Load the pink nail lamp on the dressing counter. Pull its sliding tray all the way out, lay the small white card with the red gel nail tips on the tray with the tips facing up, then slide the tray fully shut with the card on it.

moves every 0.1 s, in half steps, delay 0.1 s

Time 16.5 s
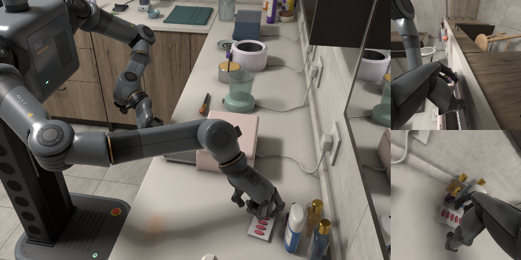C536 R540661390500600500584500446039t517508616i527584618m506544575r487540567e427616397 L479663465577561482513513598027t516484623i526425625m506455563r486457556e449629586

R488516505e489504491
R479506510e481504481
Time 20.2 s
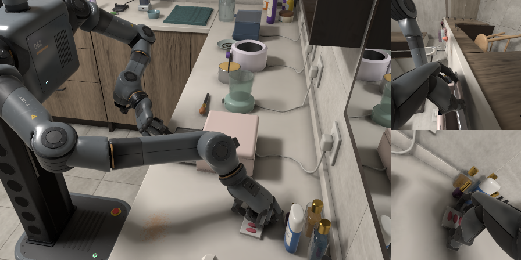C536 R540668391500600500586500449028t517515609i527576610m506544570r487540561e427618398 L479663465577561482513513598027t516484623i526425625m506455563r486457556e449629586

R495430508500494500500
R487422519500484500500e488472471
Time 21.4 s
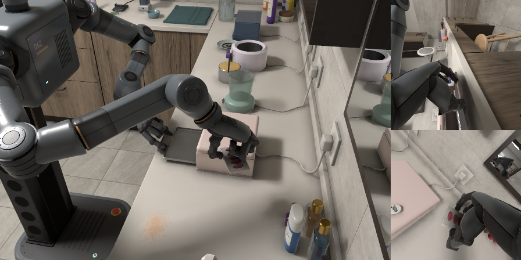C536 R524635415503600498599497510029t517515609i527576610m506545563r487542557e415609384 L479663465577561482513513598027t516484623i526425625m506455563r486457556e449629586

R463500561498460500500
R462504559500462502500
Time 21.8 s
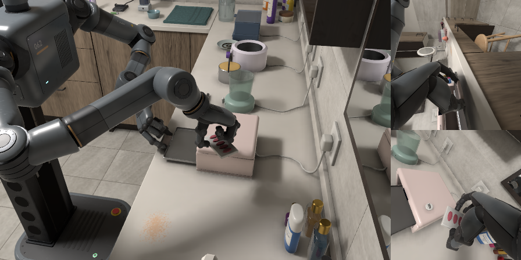C536 R516635428504600497592498539029t517515609i527576610m506545563r487542557e412609382 L479663465577561482513513598027t516484623i526425625m506455563r486457556e449629586

R460508559500462500500
R460508559500462500500
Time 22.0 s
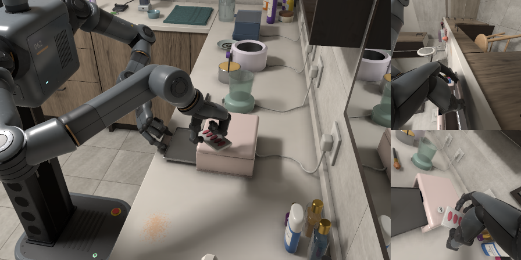C536 R512636434505600497586497551029t517515609i527576610m506545563r487542557e411609382 L479663465577561482513513598027t516484623i526425625m506455563r486457556e449629586

R460508559500462500500
R463506561498462500500
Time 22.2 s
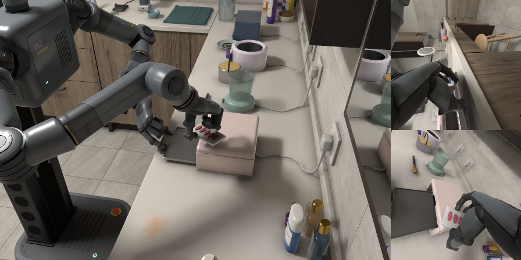C536 R508637441505600498578497563029t517515609i527576610m506545563r487542557e411610382 L479663465577561482513513598027t516484623i526425625m506455563r486457556e449629586

R462506559498462500500
R462506559500462500500
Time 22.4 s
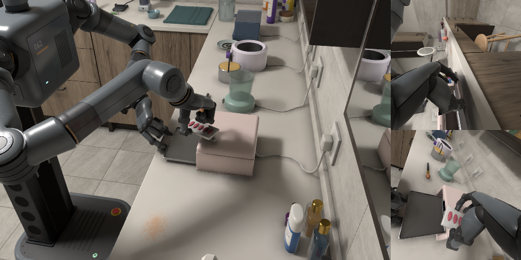C536 R504637445506600497570498571029t517515609i527576610m506545563r487542557e412610382 L479663465577561482513513598027t516484623i526425625m506455563r486457556e449629586

R462506557500462500500
R466506553500466500500
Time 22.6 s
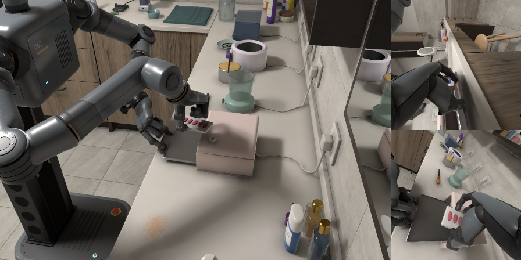C536 R499638453507600498557498582029t517515609i527576610m506545563r487542557e413611384 L479663465577561482513513598027t516484623i526425625m506455563r486457556e449629586

R471506546498472500500
R479504534498478502500
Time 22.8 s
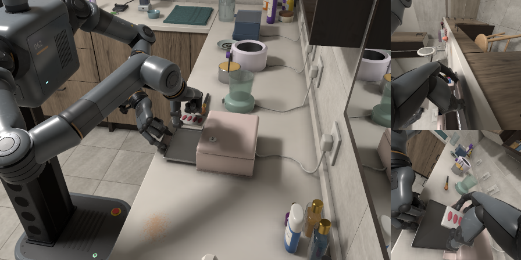C536 R496639458507600498548498587029t517515609i527576610m506545563r487542557e414612384 L479663465577561482513513598027t516484623i526425625m506455563r486457556e449629586

R486502521500486502500
R495502510502494500500
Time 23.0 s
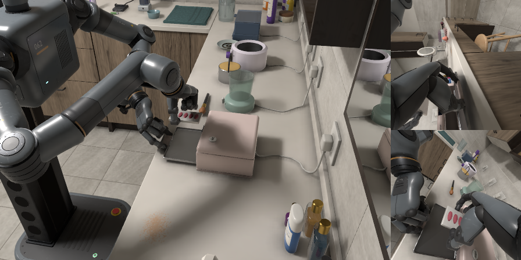C536 R494639462507600498539499592029t517515609i527576610m506545563r487542557e415612385 L479663465577561482513513598027t516484623i526425625m506455563r486457556e450629586

hold
hold
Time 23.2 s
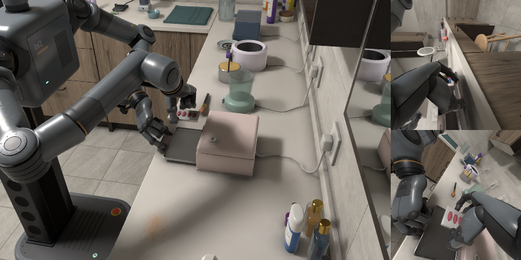C536 R493639463507600499538499593029t517515609i527576610m506545563r487542557e415612386 L479663465577561482513513598027t516484623i526425625m506455563r486457556e450629586

hold
R500512500
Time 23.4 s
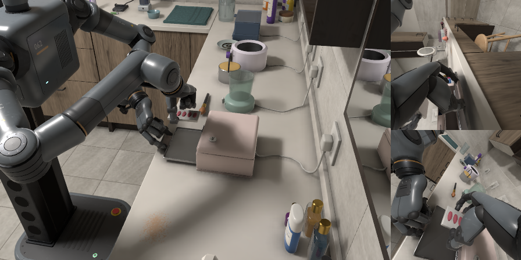C536 R493640463507600499538498593029t517515609i527576610m506545563r487542557e415613386 L479663465577561482513513598027t516484623i526425625m506455563r486457556e449629586

R500530502
R498552504
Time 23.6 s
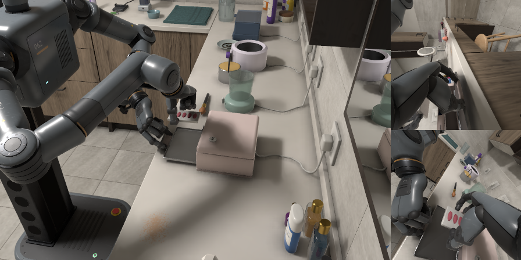C536 R493642463507600499538498592029t517515609i527576610m506545563r487542557e415614386 L479663465577561482513513598027t516484623i526425625m506455563r486457556e450629586

R498566504
R500570504
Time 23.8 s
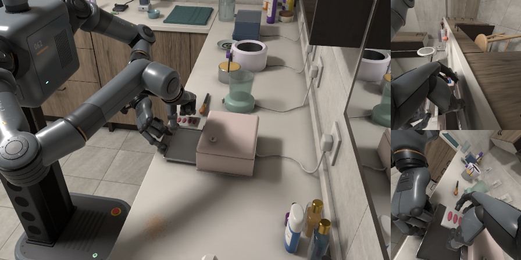C536 R493649464507600499538498592029t517515609i527576610m506545563r487542557e414617386 L479663465577561482513513598027t516484623i526425625m506455563r486457556e450629586

R504568504500498500500
R510560501
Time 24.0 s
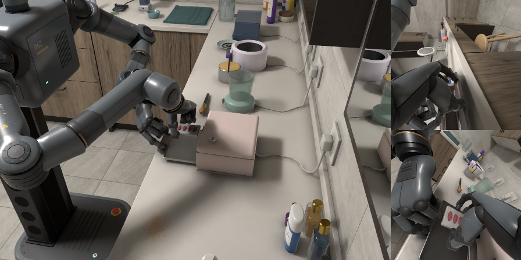C536 R493655464507600499538498593029t517515609i527576610m506545563r487542557e413618387 L479663465577561482513513598027t516484623i526425625m506455563r486457556e450629586

R512548499
R508534499
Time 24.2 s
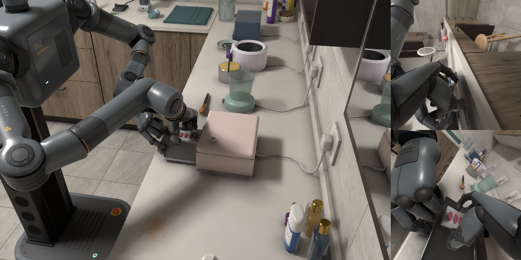C536 R495662464507600499537498593029t517515609i527576610m506545563r487542557e413622388 L479663465577561482513513598027t516484623i526425625m506455563r486457556e449629586

R504524498
R502512500
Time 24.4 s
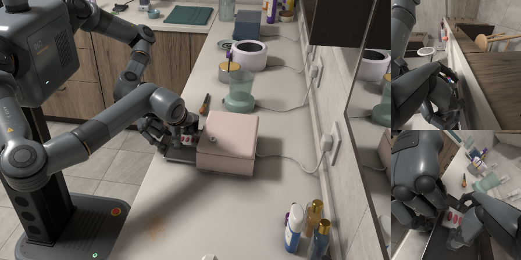C536 R495665464507600499537498593029t517515609i527576610m506545563r487542557e413623389 L479663465577561482513513598027t516484623i526425625m506455563r486457556e449629586

R500504500
hold
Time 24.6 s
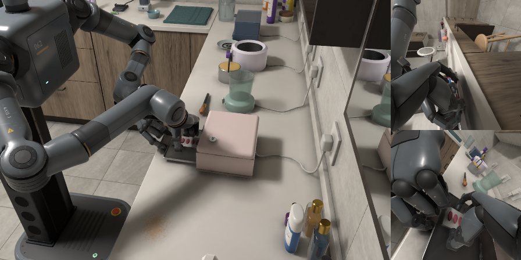C536 R495665464507600499537498593029t517515609i527576610m506545563r487542557e413623389 L479663465577561482513513598027t516484623i526425625m506455563r486457556e449629586

hold
R500498500t501503500i500498500
R500496500t500499500i500499500
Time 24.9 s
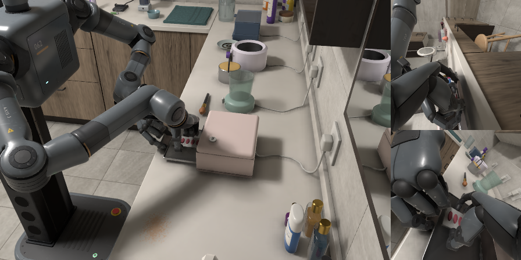C536 R495665464507600499537498593029t517515609i527577610m506545563r487542557e413623389 L479663465577561482513513598027t516484623i526425625m506455563r486457556e449629586

R500492500t500499501i500501501
R500490500t500499502i500501503
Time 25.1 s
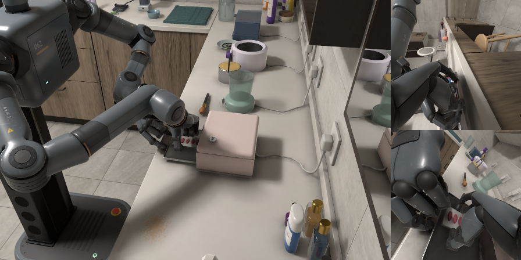C536 R495665464507600499537498593030t517514609i527577610m506545563r487542557e413623389 L479663465577561482513513598027t516484623i526425625m506455563r486457556e449629586

R500488500t500498503i500502504
R500484500t500498505i500503505
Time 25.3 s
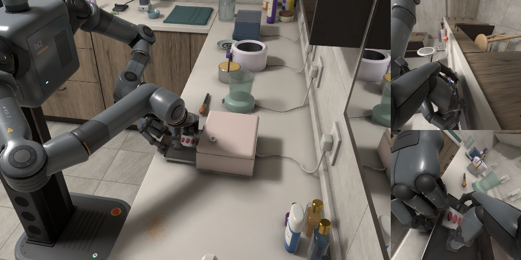C536 R495664464507600499537498593031t517514611i527578612m506545563r487542557e413622389 L479663465577561482513513598027t516484623i526425625m506455563r486457556e449629586

R500478500t500493510i501509511m500499504r500499504
R498470500t500493510i500506509m500498507r500499505
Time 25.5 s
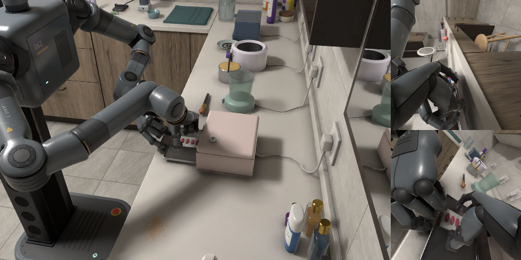C536 R495662464507600499537498593034t517512614i527580616m506545563r487542557e413622388 L479663465577561482513513598027t516484623i526425625m506455563r486457556e449629586

R496454500i500504506m500498507r500499505
R496434500t500497503i500502502m500500507r500499506
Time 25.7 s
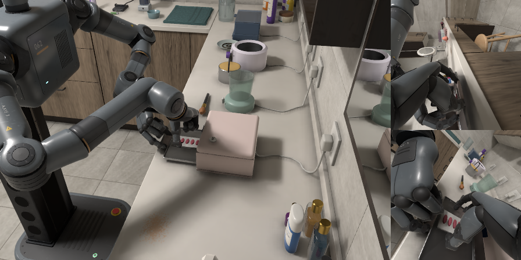C536 R495657464507600499537498593042t517506622i527586624m506543569r487541561e414620388 L479663465577561482513513598027t516484623i526425625m506455563r486457556e449629586

R496416502i500503501e513460491
R498412502t500498500m500501504
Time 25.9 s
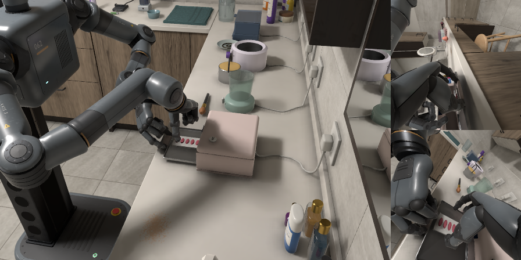C536 R494648464507600499537498593044t517505623i527588624m506544573r487540565e415616387 L479663465577561482513513598027t516484623i526425625m506455563r486457556e449629586

R518418503504506500500t500498500r500500502
R544434505508512499500
